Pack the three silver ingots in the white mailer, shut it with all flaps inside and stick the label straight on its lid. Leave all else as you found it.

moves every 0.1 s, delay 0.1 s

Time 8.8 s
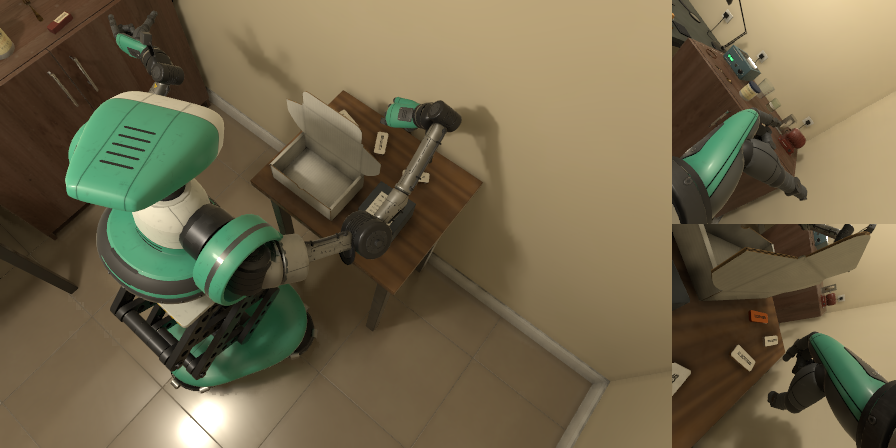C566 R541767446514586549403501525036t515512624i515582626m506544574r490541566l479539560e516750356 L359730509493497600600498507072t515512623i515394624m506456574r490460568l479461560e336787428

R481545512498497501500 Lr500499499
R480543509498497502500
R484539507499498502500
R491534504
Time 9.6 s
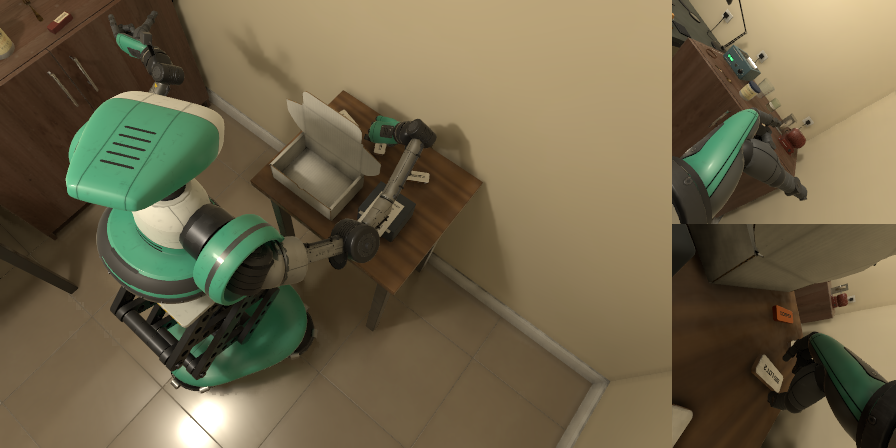C566 R532793451510587548402500521036t515512624i515582626m506544574r490541566l479539560e510763357 L360730509493497600600498507072t515512623i515394624m506456574r490460567l479460560e336787428

hold
hold
hold
R500499500
hold
R500499501
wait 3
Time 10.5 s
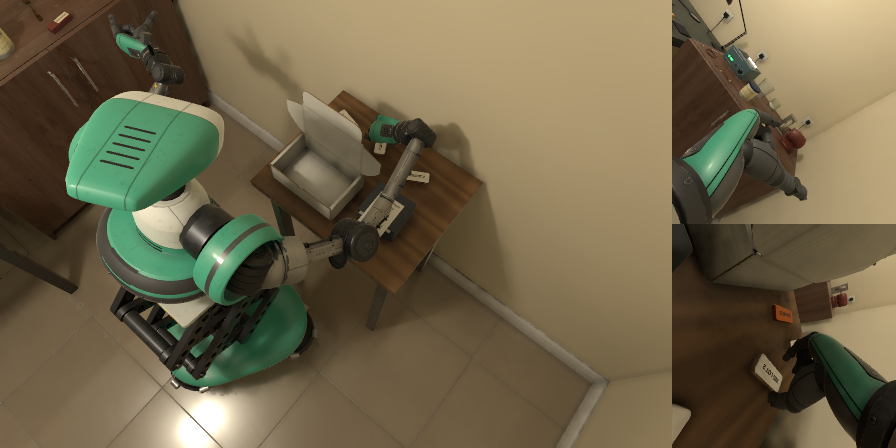C566 R532793452510587548402500521036t515512624i515582626m506544574r490541566l479539560e510762358 L360730509493497600600498507072t515512623i515394624m506456574r490460567l479460560e336787428

R499504499
R499508500t500502500i500498500
R499510500t500505500i500496500m500500499r500500499l500500499
R500509500t500503500i500498500m500499500r500499500l500500499
R500508499t500505500i500495500m500499500l501500500
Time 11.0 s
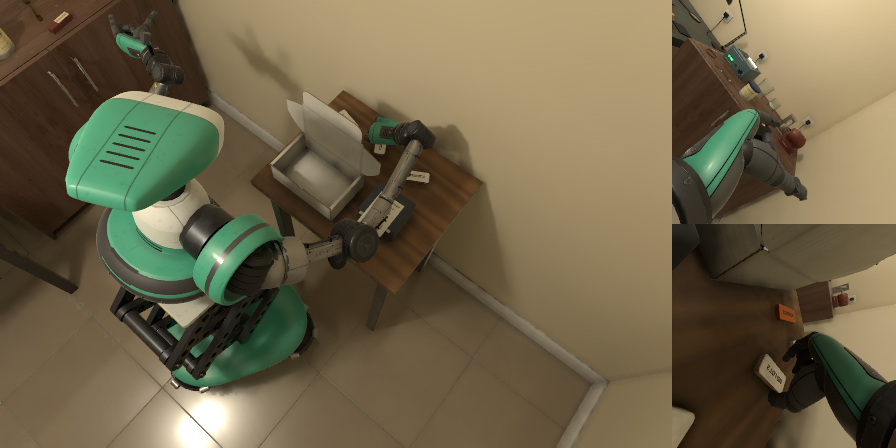C566 R532795452510587548402500521033t515514624i515580626m506544574r490541566l479539560e509763358 L360730509493497600600498507072t515512623i515394624m506456574r490460567l479460560e336787428

R500506500t500504500i500495500m500500501l500500501
Rt500504500i500494500m500501500
Rt500504500i500494500r500501500
Rt500504500i500494500
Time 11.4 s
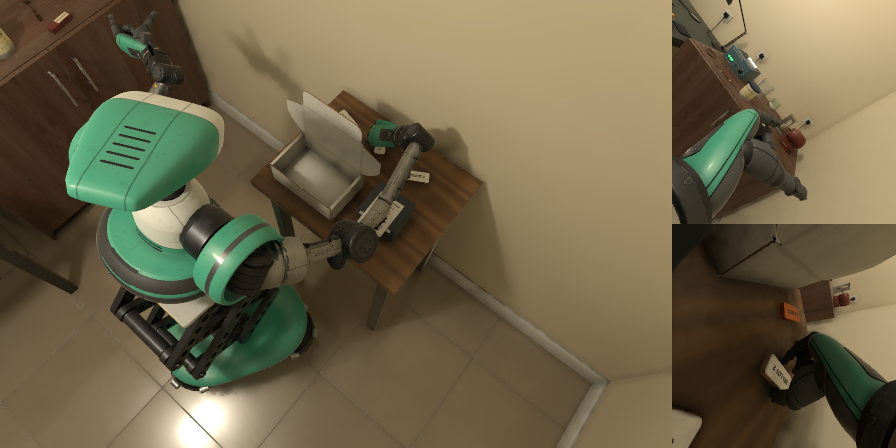C566 R532798452510587548402500521025t515519624i515574626m506543574r490540566l479539560e509764358 L360730509493497600600498507072t515512623i515394624m506456574r490460567l479460560e336787428

Rt500504500i500494500
Rt500504500i500494500
Rt500501500i500498500
Rt500507499i501492498m500500499r500500499l500500499
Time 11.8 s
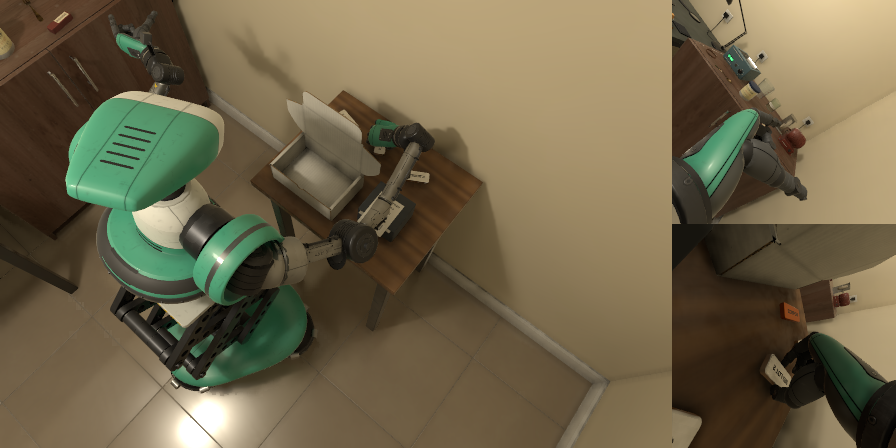C566 R532798452510587548402500521019t515522625i515568626m506544574r490541566l478539560e509764358 L360730509493497600600498507072t515512623i515394624m506456574r490460567l479460560e336787428

Rt501513497i502486496m500500497r500500497l501500497
Rt501518495i502482494
Rm500500497r500500497l501501497
Rt501518496i503482495m500500497r500500497
R500496500m500500497l500500498
R500492500m500500497r500500497l500500498
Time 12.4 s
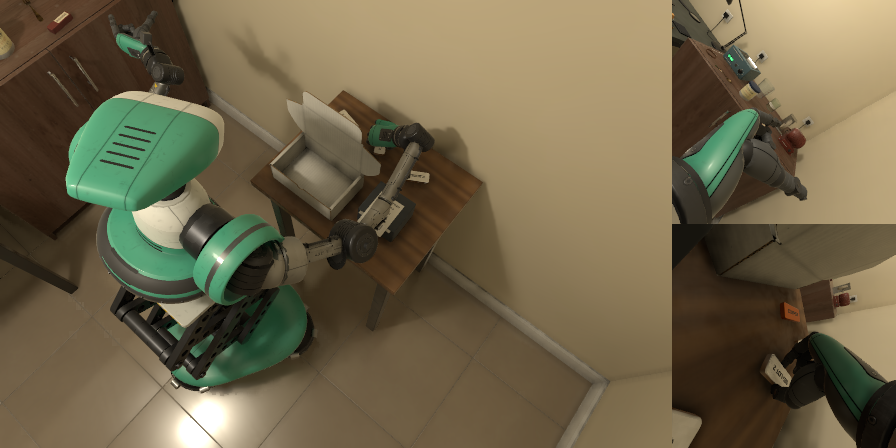C566 R532798452510587548402500521017t515523624i515567625m506544570r491540562l479540556e509764358 L360730509493497600600498507072t515512623i515394624m506456574r490460567l479460560e336787428

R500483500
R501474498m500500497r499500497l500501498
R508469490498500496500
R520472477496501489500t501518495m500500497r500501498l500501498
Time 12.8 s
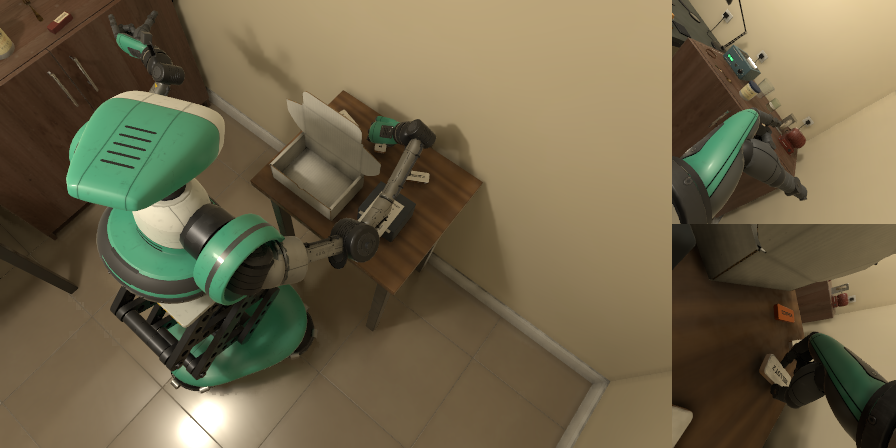C566 R532793451510587547402500521017t515523624i516567626m506544566r490540559l479540554e510762358 L360730509493497600600498507072t515512623i515394624m506456574r490460567l479460560e336787428

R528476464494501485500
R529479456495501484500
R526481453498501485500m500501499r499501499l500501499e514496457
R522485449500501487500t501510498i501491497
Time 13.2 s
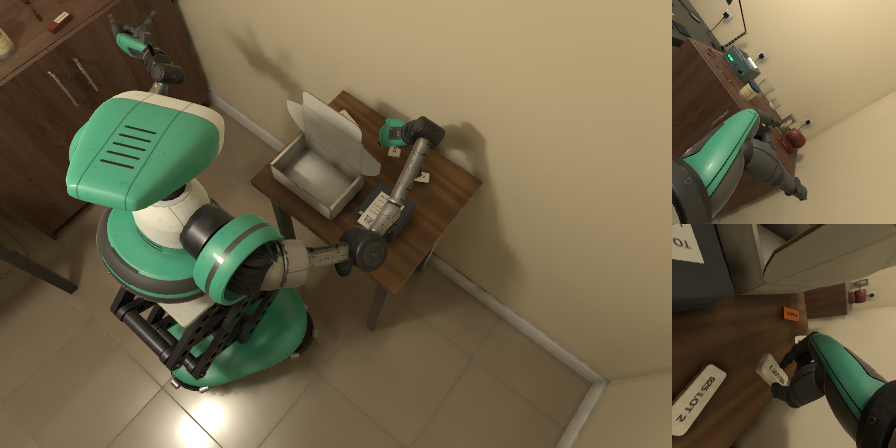C566 R542782439526587542404519522002t516533622i517557623m506544563r490541557l478541552e515759349 L360730509493497600600498507072t515512623i515394624m506456574r490460567l479460560e336787428

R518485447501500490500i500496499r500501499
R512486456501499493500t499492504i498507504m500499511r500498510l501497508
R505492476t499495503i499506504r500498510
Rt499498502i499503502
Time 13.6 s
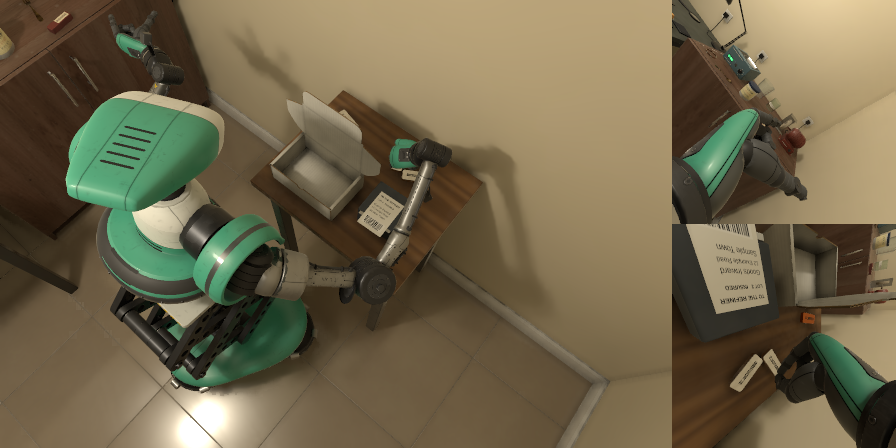C566 R550776419540581543408533522000t516538622i517553623m507544566r490541559l478541553e519758329 L360730509493497600600498507072t515512623i515394624m506456574r490460567l479460560e336787428

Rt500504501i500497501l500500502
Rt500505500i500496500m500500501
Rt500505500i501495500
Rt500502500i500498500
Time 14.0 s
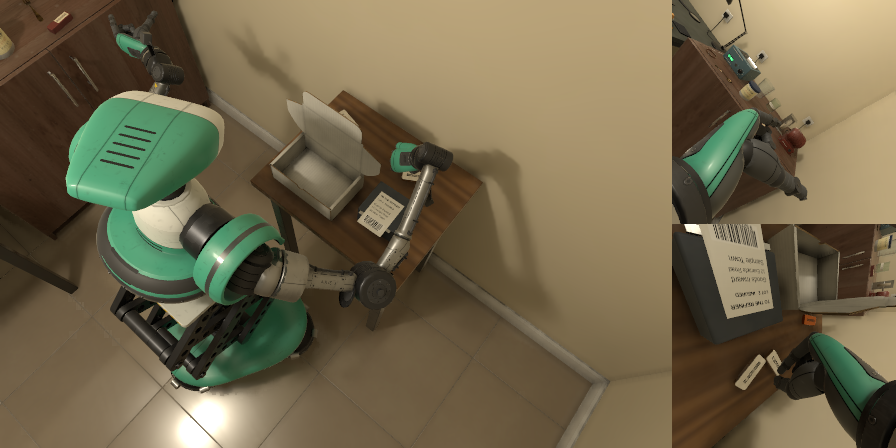C566 R550776418540581543408534522000t515538624i516554626m506544574r490540566l479539559e519758328 L360731509493497600600498507072t515512623i515394624m506456574r490460567l479460560e336787428

R498504509500501505500t500493500i499508500
R495511523500503512500t500487500i499514500
R493517533500504517500t500483500i499520500
R492519535500505518500t500482500i499519500
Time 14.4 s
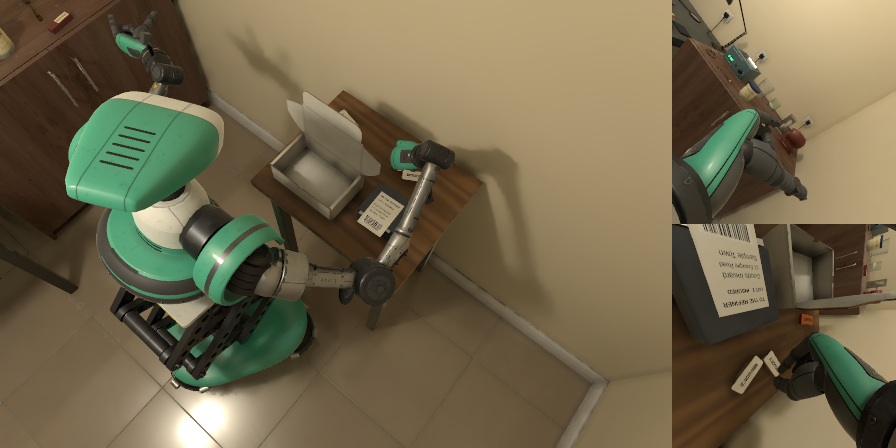C566 R549778421534584542407526524004t515533625i516560626m506544574r490540566l479539559e518759332 L359730509493497600600498507072t515512623i515394624m506456574r490460567l479460560e336787428

R493519532500505517500t500484500i500515500
R493519528500504515500t500490500i500509499
R495522519500502510500
R498525509
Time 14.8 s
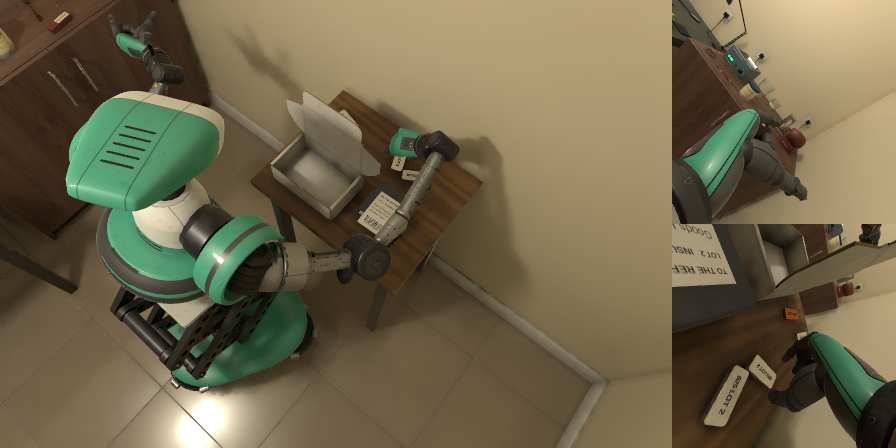C566 R546786434516590540405503530034t515513625i515580626m507544574r490540566l479539559e516759347 L360730509493497600600498507072t515512623i515394624m506456574r490460567l479460560e336787428

R500520502
hold
hold
hold
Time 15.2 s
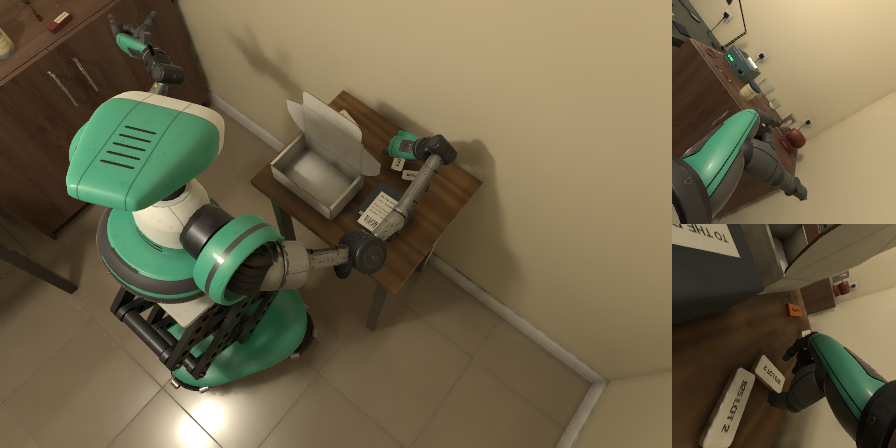C566 R545793437512591540405500530036t515512625i515582625m507544574r490540566l479539559e514761350 L360730509493497600600498507072t515512623i515394624m506456574r490460567l479460560e336787428

hold
R500505500500501500500
R500509500t500502500i500498500
R500511500t500506499i500495500m500500499r500500499
